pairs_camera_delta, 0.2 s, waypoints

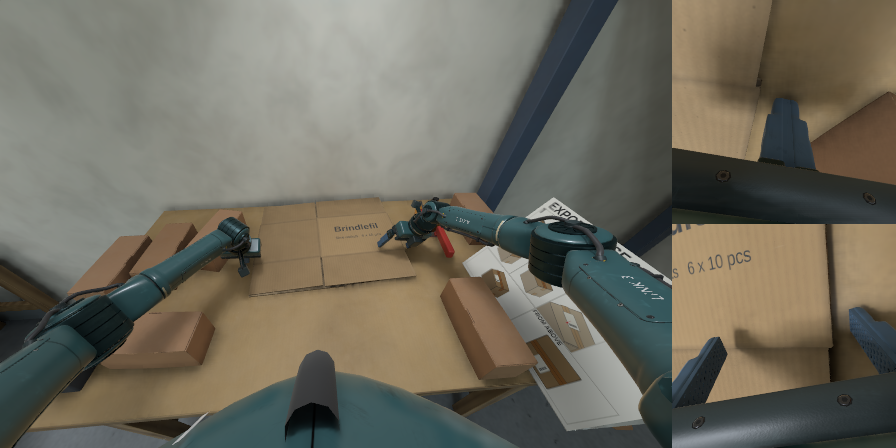R 207 71 785, -34 49 80, 93 6 35, 108. L -302 119 751, -19 47 86, -97 1 -22, 0. Base. Head -4 41. Camera 601, 0 -75 -66

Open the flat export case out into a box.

R: position x=+0 y=+1 z=+0 rotation rx=-0.1 ry=-0.2 rz=+0.1 grip=+1 | L: position x=+1 y=+3 z=+2 grip=+1 | base forward=-1 left=+0 turn_left=+0.0
